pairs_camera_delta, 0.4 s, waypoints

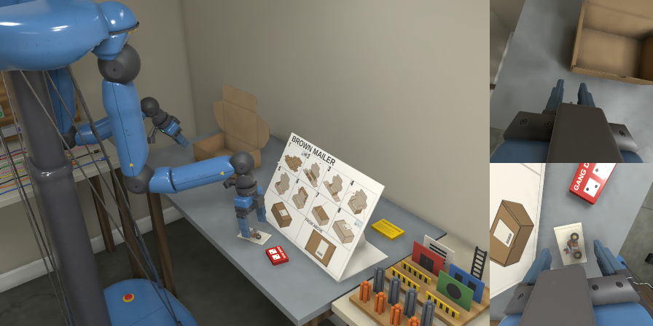R 29 200 1609, 17 90 41, -55 43 -71, 84. L -250 -84 2019, 46 54 70, 65 34 -68, 30. Base. Camera 1803, -6 -87 -49

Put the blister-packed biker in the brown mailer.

R: position x=+2 y=+21 z=+12 rotation rx=+0.0 ry=+0.1 rz=-0.2 | L: position x=+0 y=+0 z=+0 | base forward=+0 left=+0 turn_left=+0.0
